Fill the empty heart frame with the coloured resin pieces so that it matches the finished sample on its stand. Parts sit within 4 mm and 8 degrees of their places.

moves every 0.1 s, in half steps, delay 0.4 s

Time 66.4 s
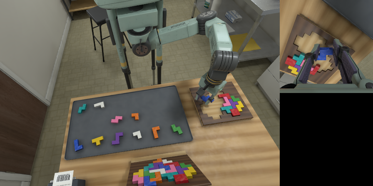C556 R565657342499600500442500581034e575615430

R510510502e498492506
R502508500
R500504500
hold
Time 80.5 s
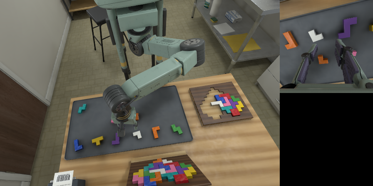C556 R470658309500600500400500504046e541605364

R500504500
hold
hold
hold
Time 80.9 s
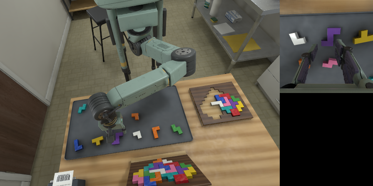C556 R460662306500600500400500490046e534609356

R498512500
R496524500
R498528500
R500524500500500500481
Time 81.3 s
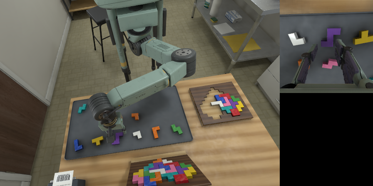C556 R460662305500600500400500490046e534610356

R500514500
R500506500
hold
hold
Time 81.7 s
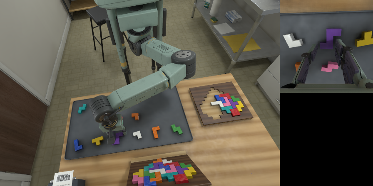C556 R459667306500600500400500490046e534611356

hold
hold
hold
R500498500
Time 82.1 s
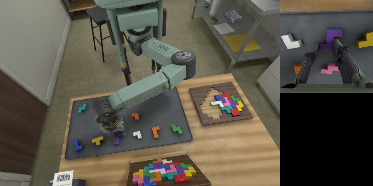C556 R459668306500600500400500490035e534612356

R500488500
R502476500
R510468504
R526462511
R561462524
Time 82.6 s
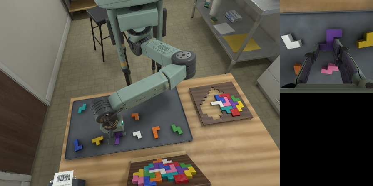C556 R459668306500600500400500490034e534612356

R597466539500498500500
R624474550
R640482559502498500500
R646490561e593518609
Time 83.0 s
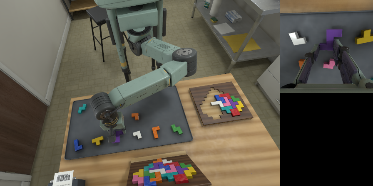C556 R462662307500600500400500490034e536609358

R648496561e584528613
R646500559
R650502561502498498500
R646502561e542504625
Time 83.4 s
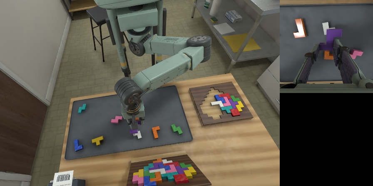C556 R486656316500600499401499489034e554607375

R646500561e530494629
R646500561e520504617
R644502559e508500608
R648504559502498500500e499490602
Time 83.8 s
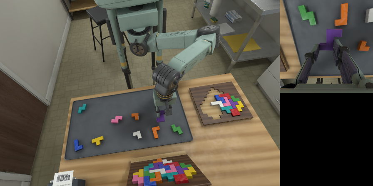C556 R517656329500600499401499489034e570613400

R642506557
R630512554500498498500
R615518548
R577518531
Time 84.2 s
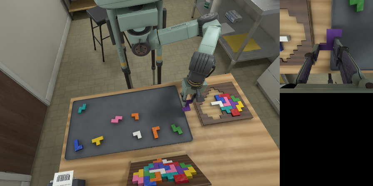C556 R548656341500600500401500488034e575613426

R542518515
R516514505
R506510500
hold
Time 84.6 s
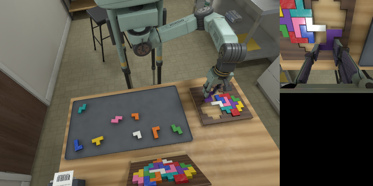C556 R576658353499600500401499487034e575616441

hold
hold
R500502502
R502506506
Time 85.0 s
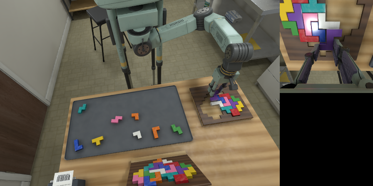C556 R582661355500600500401500487034e575618443

R504508506
R504508502
R502510500
R500512500
R500512500
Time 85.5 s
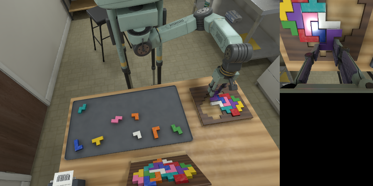C556 R582662355500600500401500487034e575618444

R500512500
R500512500
R500510500
hold
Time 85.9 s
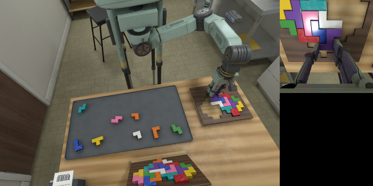C556 R582664356500600500401500487034e575619444

hold
R498502502500502500510
R498502502500502500505
R500500500
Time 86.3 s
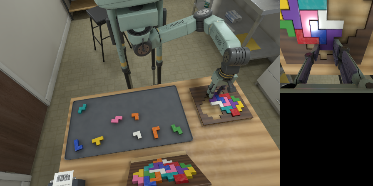C556 R582666356500600500401500487034e575620444

hold
R500496500
R500488500
R496478500
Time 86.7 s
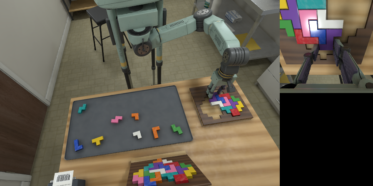C556 R582667356500600500401500488040e575621445

R486472498500502500500
R462468497500510500506
R424470494500520500500
R390474490500530500500
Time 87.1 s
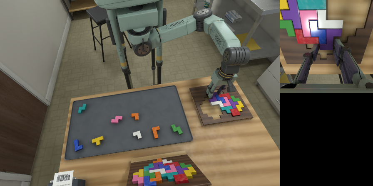C556 R582665356500600500401500488040e575620445

R368482488500536500500
R356488487500538502500
R354496487502538502500
R352500485502540502500
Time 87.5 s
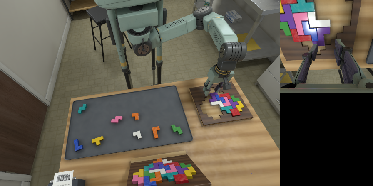C556 R573659355500600500400500495046e575617444

R352500485500540502500
R352500487500540502500
R354500487500538502500
R352500485500538502500
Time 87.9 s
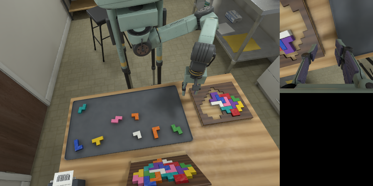C556 R545656353501600500402501522046e575613436

R350500485500540502500
R350500487500540502500
R350500487500540504500e441504356
R354500485500540504500e429516356
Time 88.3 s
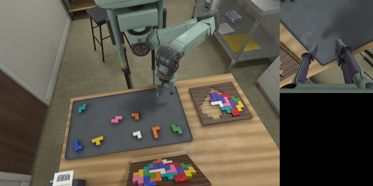C556 R514656350501600500412501548046e573608417

R354502485500540502500e408502367
R352500487500538502500e394508373
R350498487500540502500e382520376
R352500485500540502500e373514396
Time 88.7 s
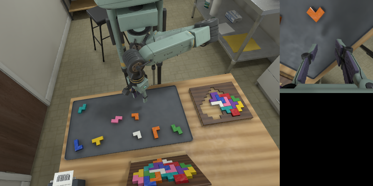C556 R483656348501600500430501571046e562603390

R350502485500540502500e365504416
R350502487498538502500e362500433
R354504487498538502500
R360510485498538502500
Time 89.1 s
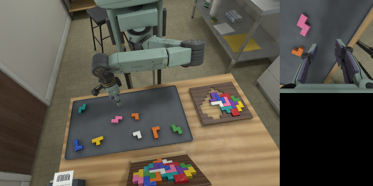C556 R452656345501600501453500588046e540606362

R372516486498534502500
R398520489498526502500
R438520494498516502500
R468518495500510502500
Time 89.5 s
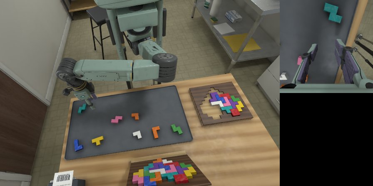C556 R421657343501600501480500598046e510606347

R490514496
R498510498
hold
hold
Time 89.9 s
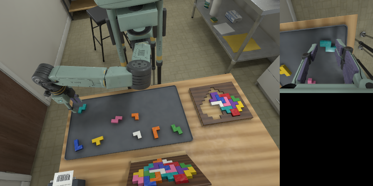C556 R400660341501600500499500600046e489609343

hold
R500512500
R500524500
R502528500
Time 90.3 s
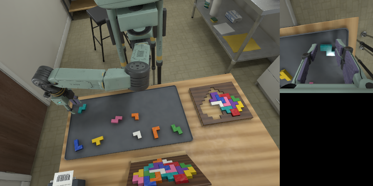C556 R398662341501600500501500600046e488610343

R502524498498500502480
R500514500
R500504500500500500500
R500500500
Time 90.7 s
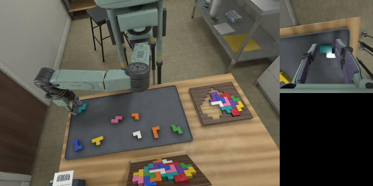C556 R398666341500600501501499600046e488611343

hold
hold
R500498500
R500488500
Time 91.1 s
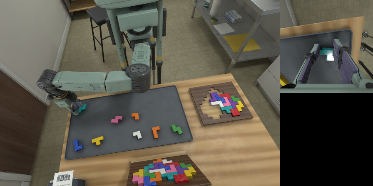C556 R399668341500600500501500600035e489613342

R502476500
R510466500
R524462501
R562462502
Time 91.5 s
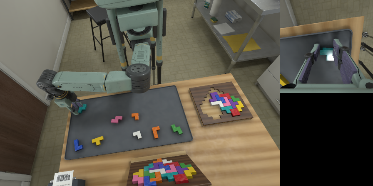C556 R399668341500600500501500600034e489613342

R598466505500498500500
R628472504500496500500
R644482507502496498500
R646492507502496498500e635516542
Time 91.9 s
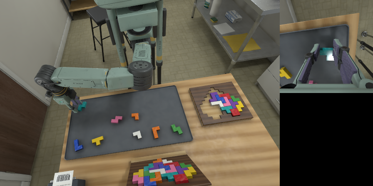C556 R402661341500600500501500600034e491609343

R648498507502496498500
R650500507502496498500
R648500507502496498500
R648500507502496498500e621510600
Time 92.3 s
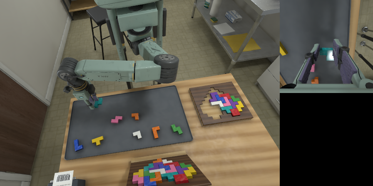C556 R429656342499600499499501600034e515607348

R646500507502496498500e606502612
R648500507e598492629
R650502507500496498500e584500633
R652500507500496498500e568492638
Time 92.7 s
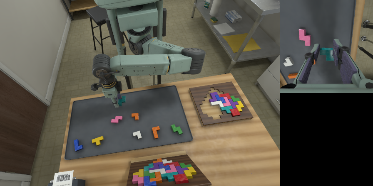C556 R460656343499600499496501600034e544613362

R648500507502496498500e552498630
R646500507502496498500e536492625
R648502507500496498500e526500617
R648500507500496498500e517500605
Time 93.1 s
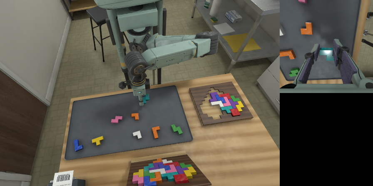C556 R491656344499600499493500600034e565613388

R648502505500496498500e505490594
R646504505500496498500e502498574
R650506507500496498500
R638512506e501508546
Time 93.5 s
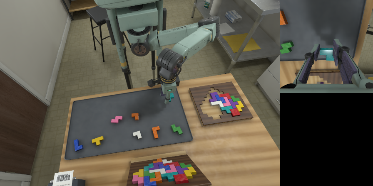C556 R522656346499600500491500600034e574613415

R620518506500496498500e495490536
R582518503e495490522
R544518501
R516514499
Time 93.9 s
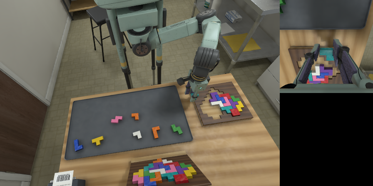C556 R553657347499600500488500599034e575614431

R504510498
hold
hold
hold
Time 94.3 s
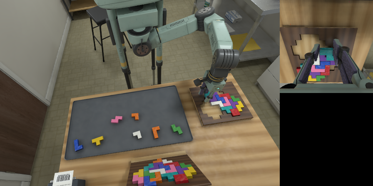C556 R567660348500600500487500599034e575614436

R502502498
R504504496
R504506496
R502510498
R502512500
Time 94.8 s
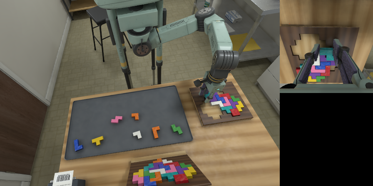C556 R568661347500600500487500599034e575614436

R500512500
R500510500
R500512500
R500512500
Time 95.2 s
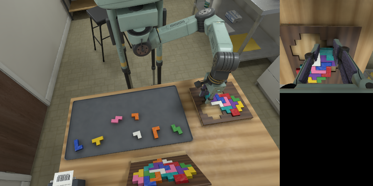C556 R568663347500600500487500599034e575615436

R500510500
hold
hold
R500502500500500500510
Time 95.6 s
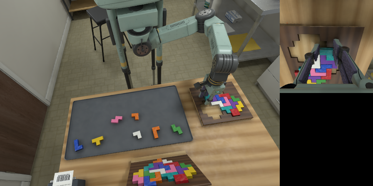C556 R568666347500600500487500599034e576616436

R500502500500500500506
hold
hold
R500496500
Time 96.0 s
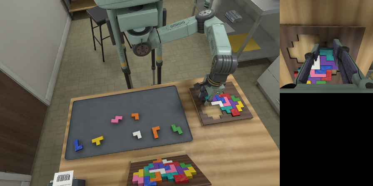C556 R568666347500600500487500599034e576617436

R500488500
R496478498
R488472494500506500500
R469470481500516500488
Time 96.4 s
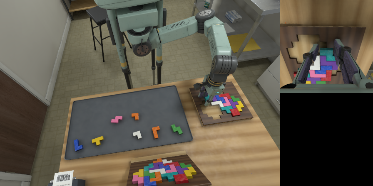C556 R568666347500600500487500599040e576617436

R435470462500532500500
R402474443500548500500
R380482430500558500500
R370488424500564500500
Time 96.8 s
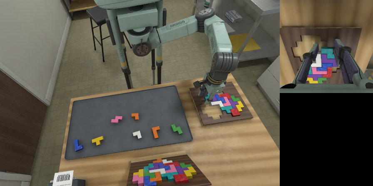C556 R567662346500600500490500599040e575615435

R370494424500564500500
R366498422500566500500
R364502422500568502500
R368502422500566502500
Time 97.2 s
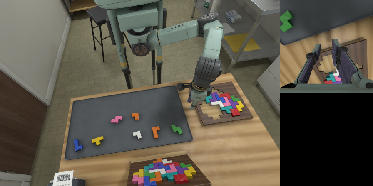C556 R545657333500600500525500597028e574612420

R368506422498564502500
R370510424498562502500
R380516430498558502500
R404520443498548500500
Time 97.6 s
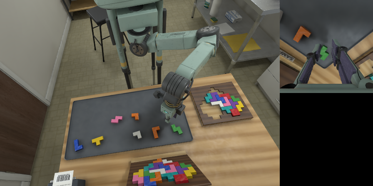C556 R517656317500600501568499574028e567612394

R441522464498530500500
R473520483498514502500
R494516494498504502500
R500510498
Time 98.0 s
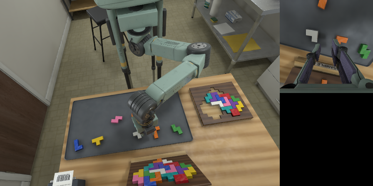C556 R491659302500600501593500538028e552614370

hold
hold
hold
hold
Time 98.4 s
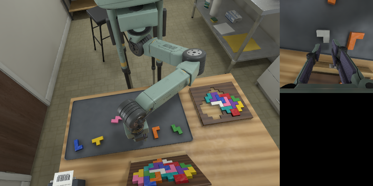C556 R485662299500600500596500528028e546616363

R500512500
R500524498
R500528498
R498524500500500500481
R500514502
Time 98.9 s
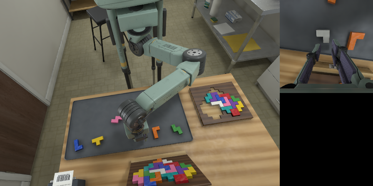C556 R485663299500600500596500528028e547617363

R500506500
hold
R500500500
hold
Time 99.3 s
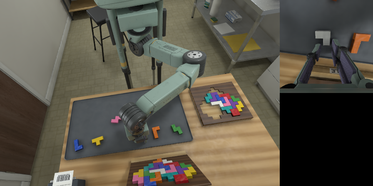C556 R485668299500600500596500528027e547619363

hold
hold
R500498500
R500488500
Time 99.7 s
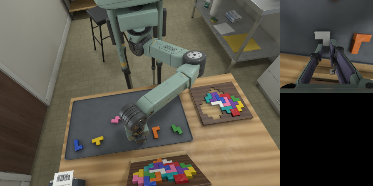C556 R485668299500600500596500528017e547619363

R502476500
R506468504500494500500
R516464511500486500500
R541462525500466500500
R567464542500446500500
